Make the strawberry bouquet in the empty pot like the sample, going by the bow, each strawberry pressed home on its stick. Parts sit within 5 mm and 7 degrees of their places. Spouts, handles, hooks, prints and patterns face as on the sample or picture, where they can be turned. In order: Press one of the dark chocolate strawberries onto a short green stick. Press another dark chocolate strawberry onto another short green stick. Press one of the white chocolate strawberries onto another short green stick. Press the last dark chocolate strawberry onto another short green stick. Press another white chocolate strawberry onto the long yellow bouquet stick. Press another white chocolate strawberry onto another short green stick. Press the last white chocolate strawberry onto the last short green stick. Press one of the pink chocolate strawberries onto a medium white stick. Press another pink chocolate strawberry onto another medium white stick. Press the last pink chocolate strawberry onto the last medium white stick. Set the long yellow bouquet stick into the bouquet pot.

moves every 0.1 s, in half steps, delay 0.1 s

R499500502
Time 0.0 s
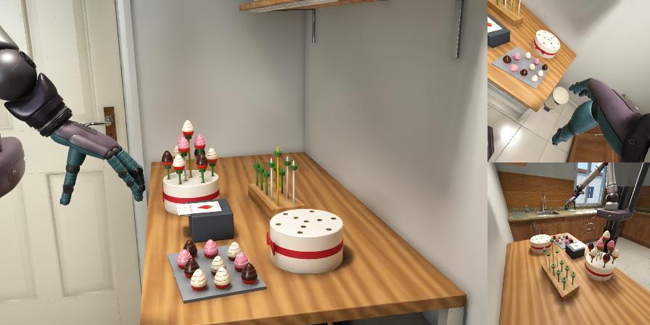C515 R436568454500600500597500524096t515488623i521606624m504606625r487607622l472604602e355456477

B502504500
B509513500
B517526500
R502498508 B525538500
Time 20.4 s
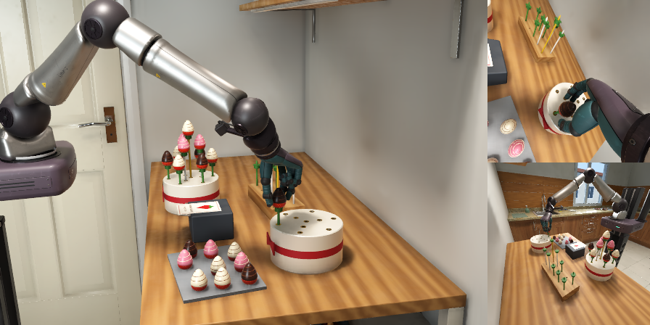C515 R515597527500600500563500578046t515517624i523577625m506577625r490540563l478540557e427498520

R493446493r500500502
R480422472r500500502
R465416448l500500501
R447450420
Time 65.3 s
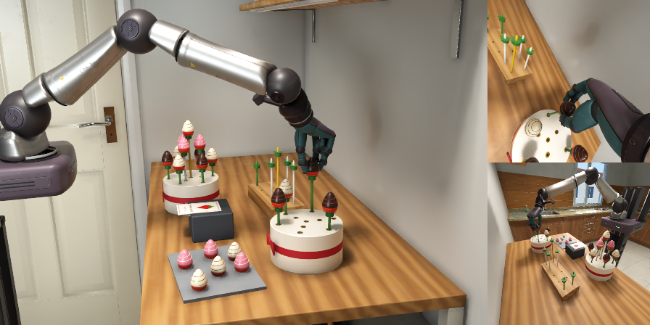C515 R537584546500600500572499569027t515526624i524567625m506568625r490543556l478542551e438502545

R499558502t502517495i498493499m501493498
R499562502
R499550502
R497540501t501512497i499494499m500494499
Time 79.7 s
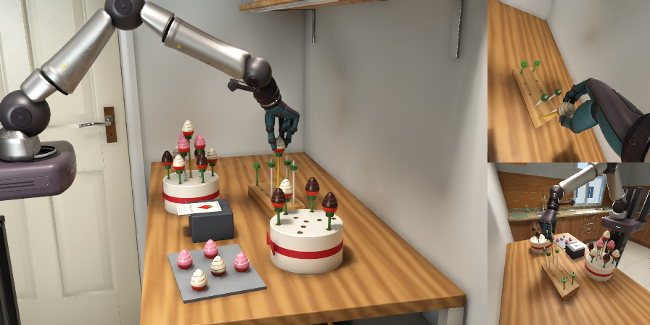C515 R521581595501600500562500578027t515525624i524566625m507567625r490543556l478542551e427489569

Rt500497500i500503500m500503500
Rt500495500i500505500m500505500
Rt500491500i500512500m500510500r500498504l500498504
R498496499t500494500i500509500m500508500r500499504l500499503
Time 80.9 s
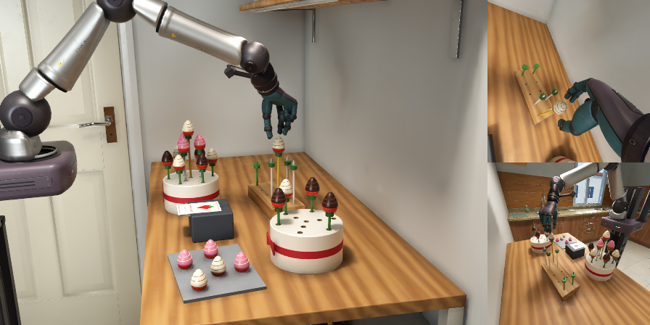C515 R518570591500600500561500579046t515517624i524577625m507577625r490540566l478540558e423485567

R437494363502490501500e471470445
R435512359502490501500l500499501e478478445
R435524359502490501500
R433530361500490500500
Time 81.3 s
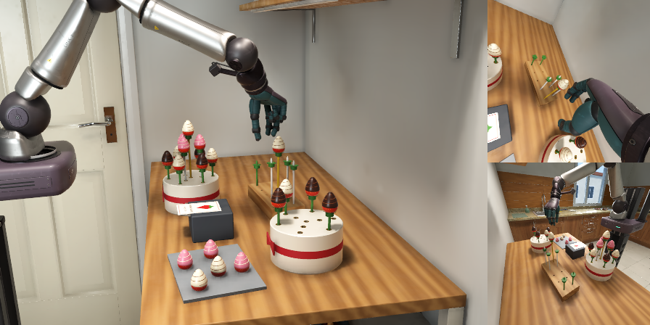C515 R510569573500600500558500582046t515517624i524577625m507577625r490540566l479540559e418479559

R435538359499490502500
R433542361499490502500
R435548362499490502500
R436554365500490500500
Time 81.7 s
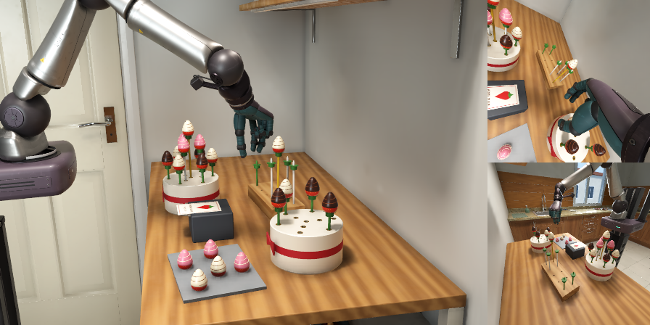C515 R499575549500600500553500585046t515517624i524577625m507577625r490540566l479539560e416478549

R437562370500490500500
R439572374500492500500
R444582382500492500500e529540438
R446594388500490500500e537550436
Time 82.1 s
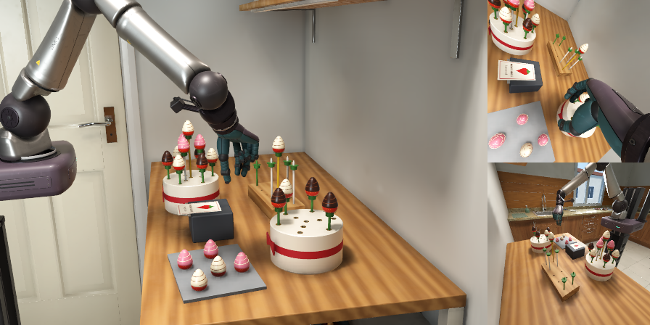C515 R489585528500600500548500588046t515517624i524577625m507577625r490540566l479539560e417480539

R452608402500490500500
R459620416500490500500
R467624438500492500500
R476620456500492500500
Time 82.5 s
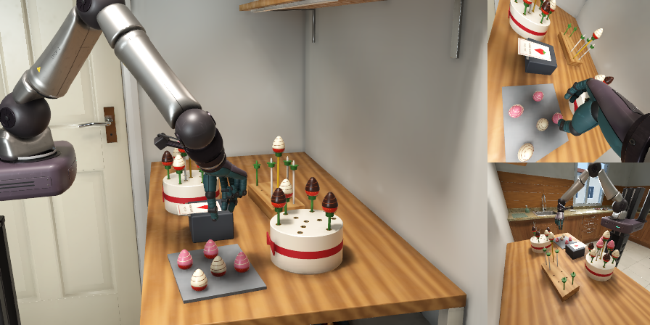C515 R482601513500600501544499590046t515517624i524577625m507577625r490540566l479539560e423489529

R485598476
R492576487498496499500
R493546496
R497522498498498499500
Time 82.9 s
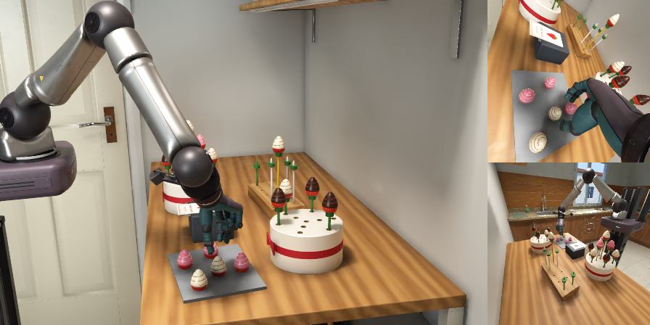C515 R480617509500600501541499591046t515517624i524577625m507577625r490540566l479539560e429499521

hold
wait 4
R498500503
R497500505
hold
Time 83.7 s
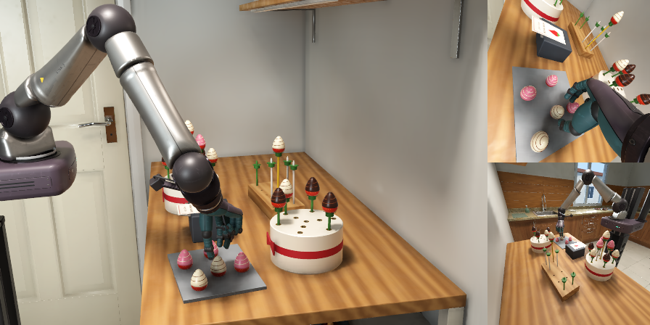C515 R480619509500600500540500591046t515517624i524577625m507577625r490540566l479539560e430501520

R498498503
hold
hold
R497526501
R497554501e523538491
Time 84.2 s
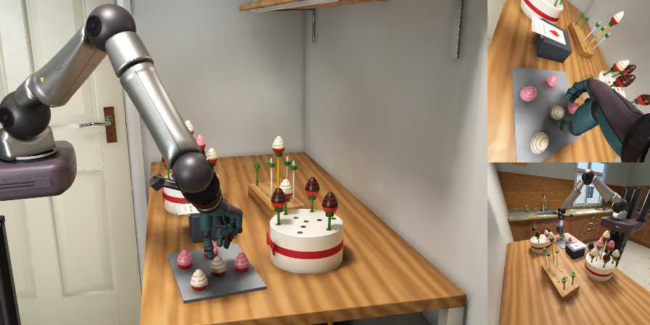C515 R480619509500600500540500591046t515517624i524577625m507577625r490540566l479539560e430500520

R497566501
R497556501t500506500i500494500m499494500
R497536501t500512500i500488500m499488500
R497520501500500500500t500512500i500488500m500488500
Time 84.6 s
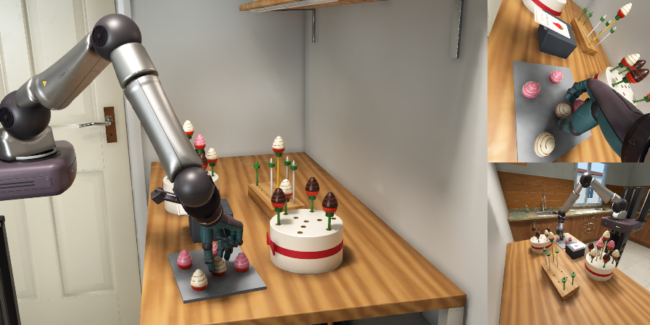C515 R480627509500600500540500592043t515518624i524576625m507576625r490540566l479539560e433506519

Rt500502500i499499500m500499500
Rt501506498i499499499m500498498r500500499l500501498
Rt501513496i499496498m500495497r500500497l501500497
Rt501516495i499493498m500493497l501500497
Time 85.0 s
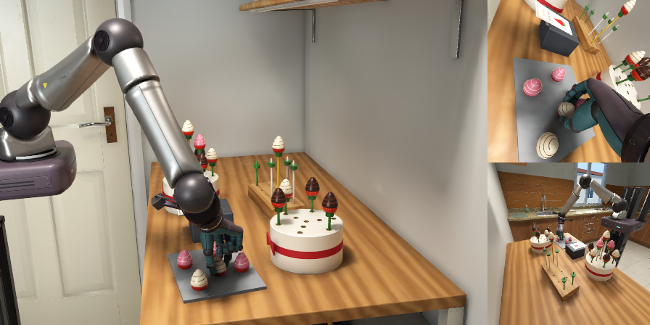C515 R480629509500600500540500592030t515524624i524569625m506569625r490540566l478539559e433508518

Rt501515496r500500497l501501497
Rt501515496i499493498m500492498r500500497l501500497
Rr500500497l500500498
Rr500500497l500500498
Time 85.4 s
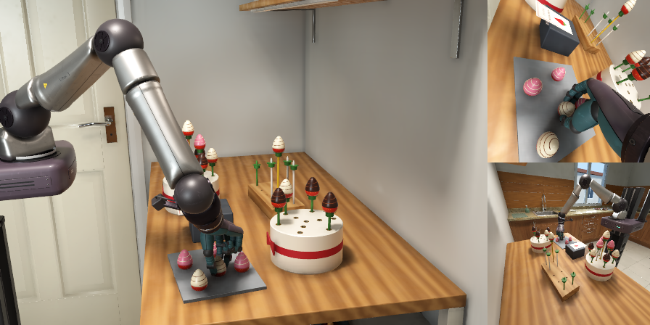C515 R480629509500600500540500591027t515526624i523568625m506568624r490540561l479540555e433508518

R496496502
R496474502r500501497l500501498
R497448508
R504422531500502500500
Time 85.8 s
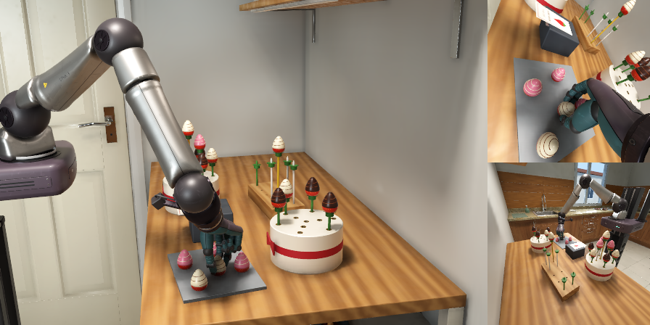C515 R480628509500600500540500591027t515526624i523568625m506568625r490540558l479540553e433507518

R509412563500504500500r499501499l500501499
R516420599500506500500
R522434624500508500500e480436578
R522450639500508500500i499493499r500501499l500501499e485448581
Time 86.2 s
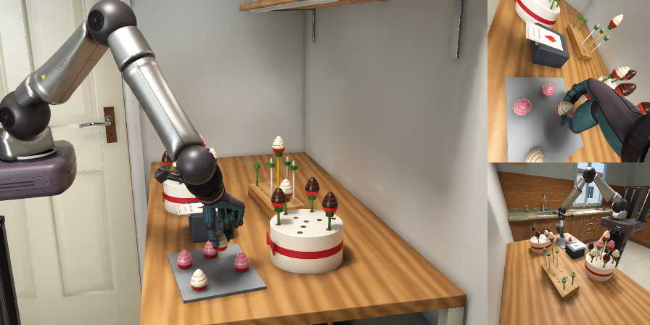C515 R482616519500600500542500591026t515527623i523568625m506567625r490541557l478541552e429498524

R523460644500508500500
R523468647500508500500
R523472647500508500500
R525474648500508500500
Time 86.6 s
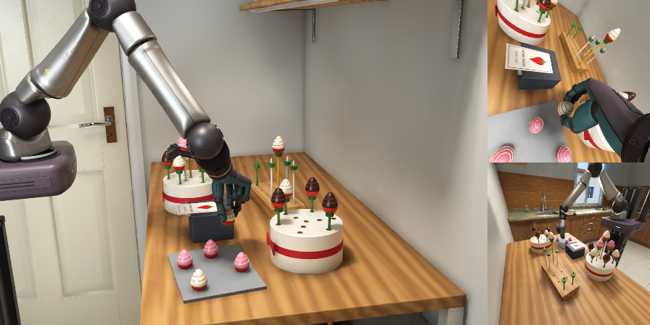C515 R486610541500600500546500589026t515527623i523568625m506567625r490542556l478542551e427490536

R524476650500508500500
R524478650501508498500e493484572
R524480650501508498500
R525482648501508498500
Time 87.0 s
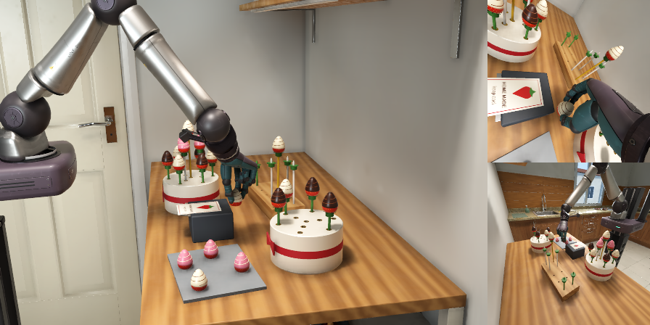C515 R490606564500600500550500587026t515527623i523568625m506567625r490542556l478542551e426486547

R525482648500508500500
R525482648500508500500
R524482650500508500500
R524484650501508498500e497510582
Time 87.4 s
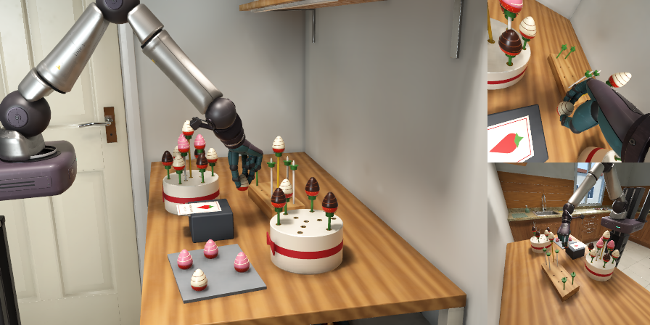C515 R495604586500600500554500584026t515527623i523568625m506567625r490542556l478542551e425486558

R524484650501508498500
R525484648501508498500
R525482648501508498500
R525482648500508500500
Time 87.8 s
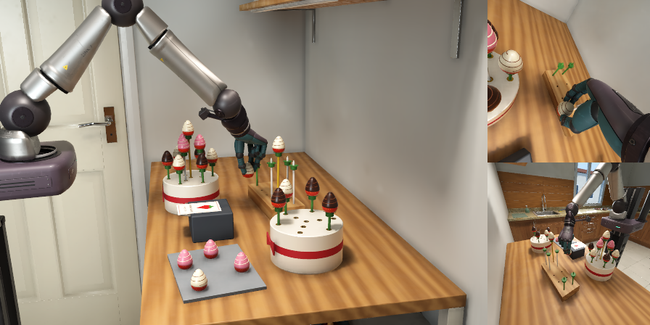C515 R499602610500600500557500582026t515527623i523568625m506567625r490542556l478542551e425487571

R523482647500508500500
R523484637500508500500
R519486625501508498500e484540590
R516488599
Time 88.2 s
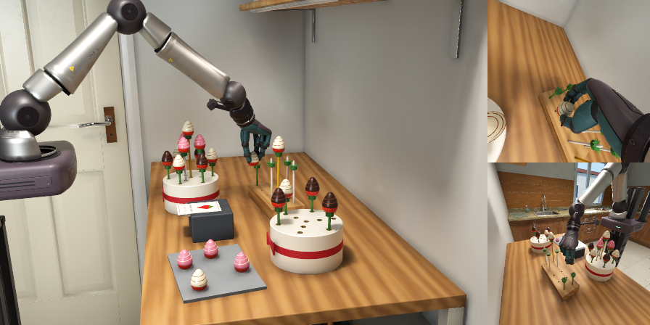C515 R503599632499600500561501579026t515527623i523568625m506567625r490542556l478542551e424492585

R511490574501504498500
R506492542
hold
hold
